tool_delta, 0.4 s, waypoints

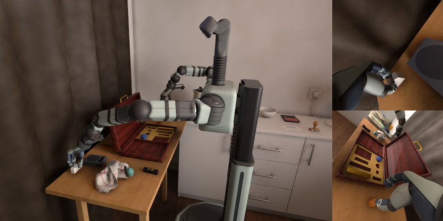R 4 472 1427, 0 100 0, -76 0 -65, 40, tips 13 13 104, 20 65 106, 5 66 105, -8 34 55. L -429 598 855, -2 98 -20, 99 -1 -16, 14, tips 12 -25 104, 21 -50 105, 6 -52 105, -8 -34 52. Base. Camera 637, 0 34 94, 100 -1 0

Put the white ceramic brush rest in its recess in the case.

R500500500t500500500i500500500m500500500r500500500 L505549444505499524487t502489497i498507498m499505498r500500497 B500500500
